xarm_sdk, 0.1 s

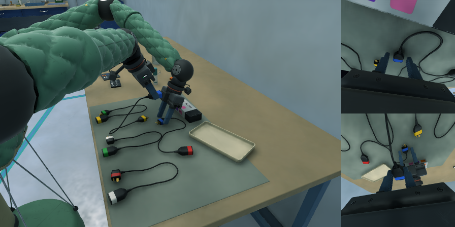R 695 -126 166, 42 8 -91, -19 98 0, 29. L 738 -76 24, -42 -10 -90, 24 -97 -1, 46. Camera 575 -846 532, 21 82 -53, 97 -25 -1
right.set_servo_cartesian([695.4, -126.5, 166.3, 179.8, 25.0, -169.3])
right.set_gripper_position(223)
left.set_servo_cartesian([737.7, -76.3, 23.6, -179.6, 25.2, 13.9])
left.set_gripper_position(355)

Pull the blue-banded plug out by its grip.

right.set_servo_cartesian([733.7, -161.0, 160.9, 179.8, 25.0, -174.6])
right.set_gripper_position(0)
left.set_servo_cartesian([746.2, -65.5, 59.9, -179.6, 25.3, 13.9])
